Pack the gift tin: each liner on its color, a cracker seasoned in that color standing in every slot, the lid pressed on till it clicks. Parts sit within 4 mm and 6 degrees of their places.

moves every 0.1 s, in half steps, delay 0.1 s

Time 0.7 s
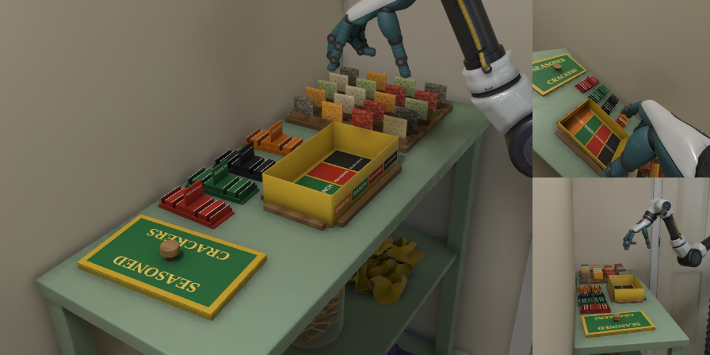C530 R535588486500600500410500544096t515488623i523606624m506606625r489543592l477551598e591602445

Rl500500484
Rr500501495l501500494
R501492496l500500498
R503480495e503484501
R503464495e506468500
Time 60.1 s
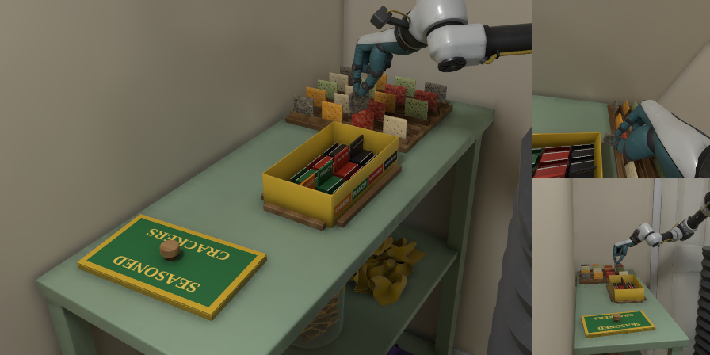C530 R538613524470595505458483589000t515538624i517553626m506545563r490542556l478542550e643575486

R456498476505458496500
R456502476503458497500
R458508474503460497500
R466528480503468497500
R479548486503480497500
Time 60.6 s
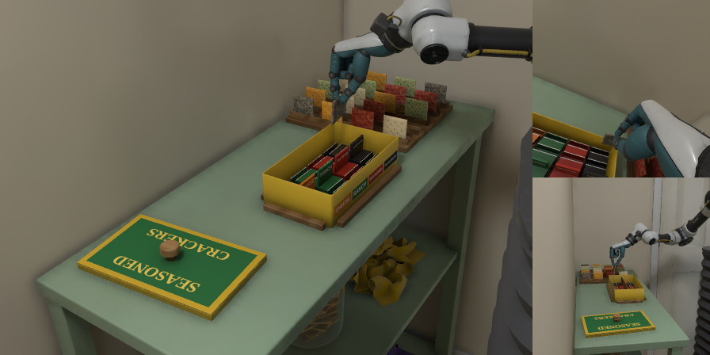C530 R527614518473596498428482567000t515538624i517553626m506545563r490542556l478542550e636582484

R489558493502490499500
R497550497
R499530498
hold
hold
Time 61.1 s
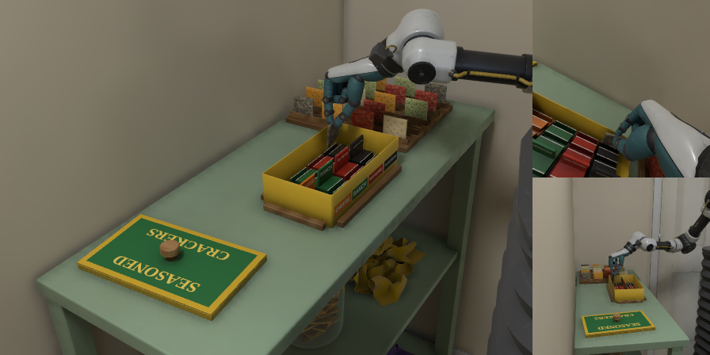C530 R525625517474596497424481562000t515538624i517553626m506545563r490542556l478542550e632592476

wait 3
R499496498
hold
Rt503511497m500500499r500501500
hold
hold
R500496500499506498500
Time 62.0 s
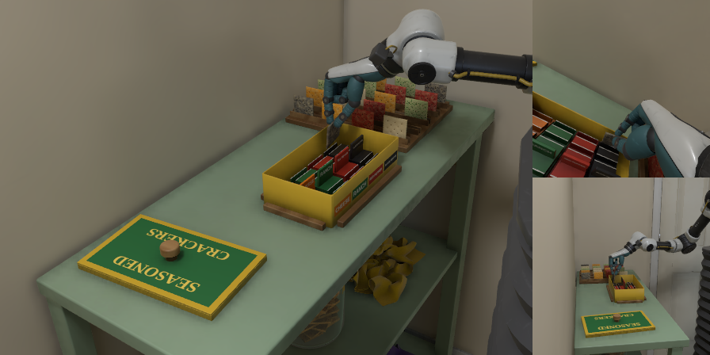C530 R525625517474596497424481562000t516538624i517553626m506545562r490543556l478542550e632592475

R501496502499512498500
R500500500500512500500
R499506498
R499512498
R499516498
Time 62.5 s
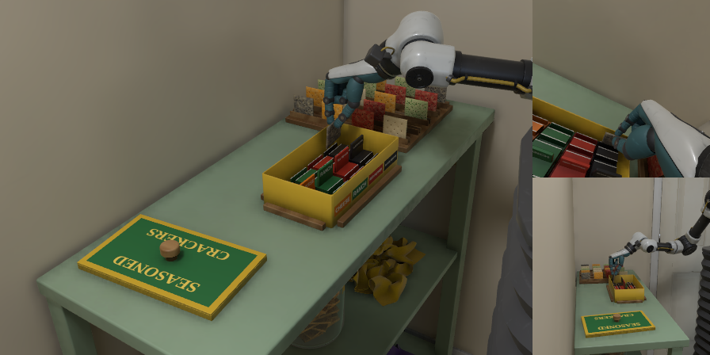C530 R525625517474597498428482567000t516538624i517553626m506545562r490543556l478542550e631594473

R499520498
R499520498
R497516497498500501500
R497508497495500504500
R504506505484500509500
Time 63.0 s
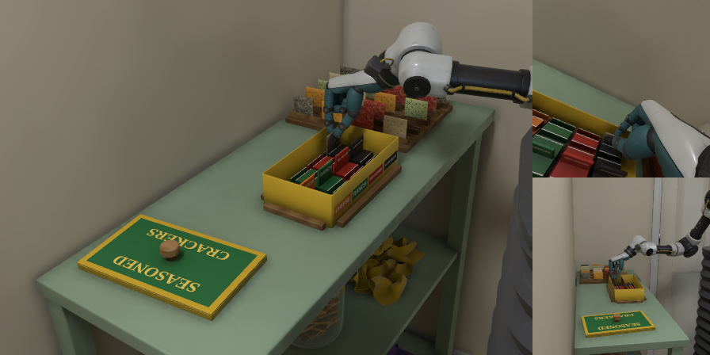C530 R525630517474596497428482567000t516538624i517553626m506545562r490543556l478542550e630596471

R510506511476500516500
R510504511481500513500
R504500505490500508500
hold
hold
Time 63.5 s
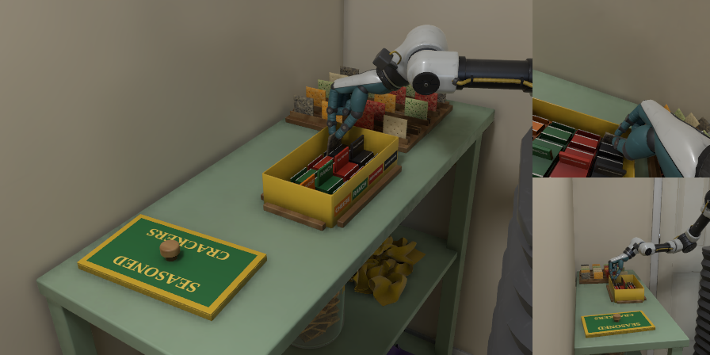C530 R526632519466593486429485569000t516538624i517553626m506545562r490543556l478542550e634591476

hold
hold
Rt502509497i501492497
Rt501503499i500497499
R501496497t500499500i500501500
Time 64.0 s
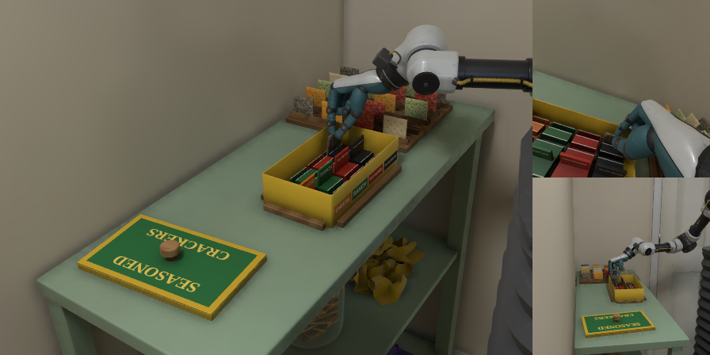C530 R526631519466593486429485569000t516538624i517553626m506545562r490543556l478542550e634590476

Rt500497500i500503500
Rt500495500i500505500
Rt500494500i499507500m500499505r500498503l500498503
Rt500497500m500499504r500497504l501497504
Ri499503500m500499508r500499505l500499504
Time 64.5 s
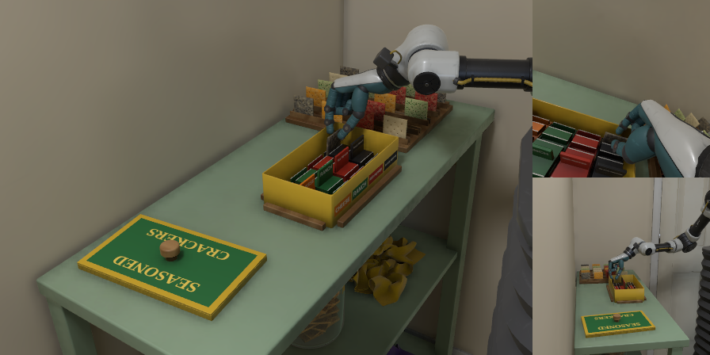C530 R526631518466593486429484569005t516532624i517559626m506544565r490542557l478541552e635590476

R499494498t499501500i498503500m500500504r500499503l501499503
R497480499r500500502
R503460501501504497500m500500502r500500502l500500502
R521444518501518496500m500500502r500500502l500500502
R546444537499536492500m500500502r500500502
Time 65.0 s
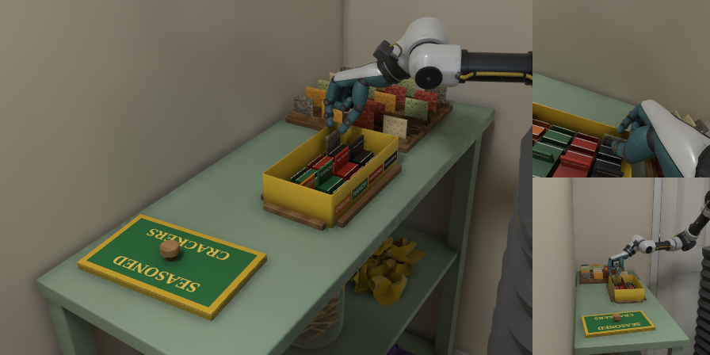C530 R527627519466593487430485570006t515532625i515562625m506544571r490541562l478539556e635588478

R569460557498552488500i500499500m500500502r500500502l501500502
R581480568497562484500i500499500m500500502r500500502
R588494574497568484500m500500502r500500502l501500502
R588498576496572482500
R589496578498572482500
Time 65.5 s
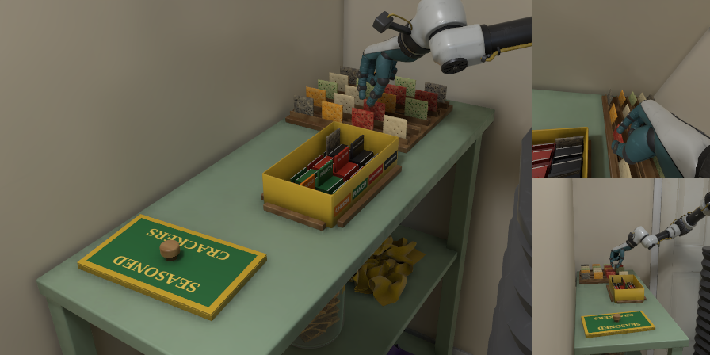C530 R545621534473596499467492594005t515532625i515561625m506543574r490541565l479539559e644569490

R589496578498570482500
R591496579498570482500
R591498579498572482500
R591498579496572482500
R591500577496570482500
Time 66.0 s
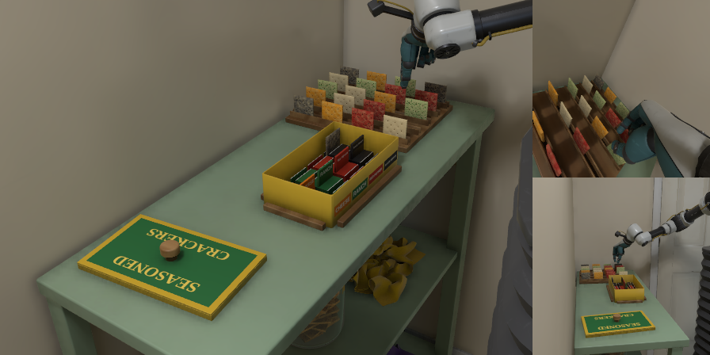C530 R567620554489599509524494597005t515532625i515561625m506543574r490541566l479539560e642563494

R588502574496566482500
R579510567497560484500
R555528545496542489500
R528544520498522494500
R509548503
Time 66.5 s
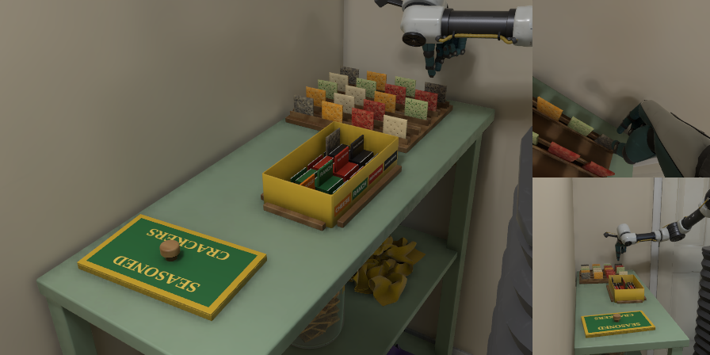C530 R585623570504600507563492577005t515532625i515561625m506543574r490541566l479539560e628576491

R503540497
R499522496
hold
hold
hold
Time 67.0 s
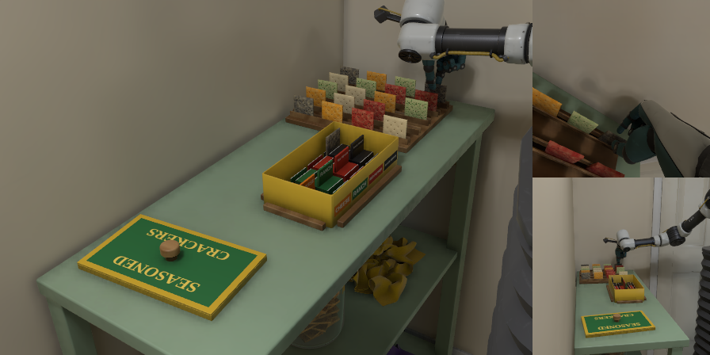C530 R586630570505600507564491576005t515532625i515561625m506543574r490541566l479539560e624581488

R501500496
R501502496499502498500
R501502496
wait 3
R499494498
R499492498501498502500
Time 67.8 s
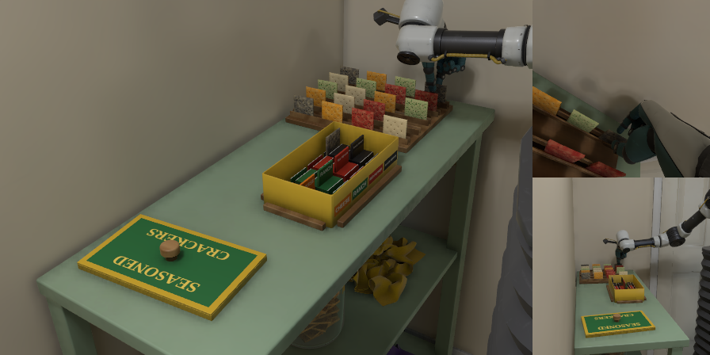C530 R586631570506600507565491575005t515532625i515561625m506543574r490541566l479539560e623582488

hold
hold
hold
Rt500505500i500495500
R501498497
Rt500505500i501495500
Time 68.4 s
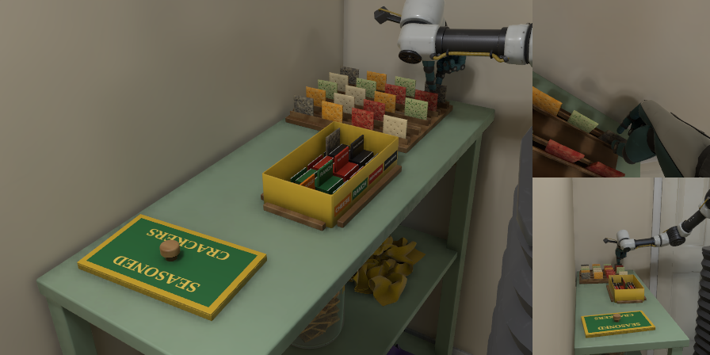C530 R586631570505600507564491576004t515533625i515560626m506543574r490541566l479539560e624581488

Rt500505500i501494500
Rt500505500
Rt500502499i500498499
Rt501506497i501494497m500500499r500500499l500500499
R499498498t501510496i502490496m500500497r500500497l500500497
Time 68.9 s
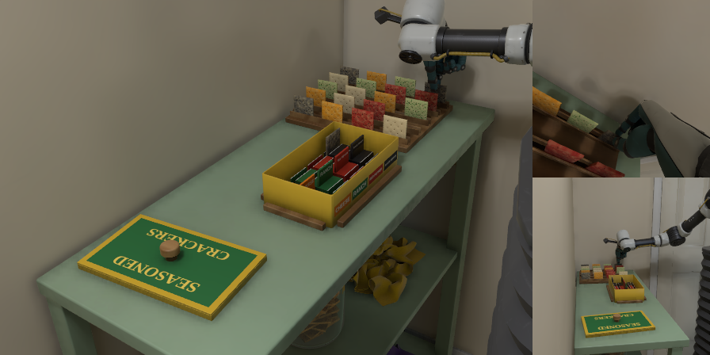C530 R586631570505600507564491576000t515538625i516555627m506543574r490541566l479539560e624581488

R499494498t501512496i502488496
R499478496m500500497r500500497
R498454494m500500497r500500497l501501498
R494430489m500500497l501501498
R486416477m500500497r500500497l501501498
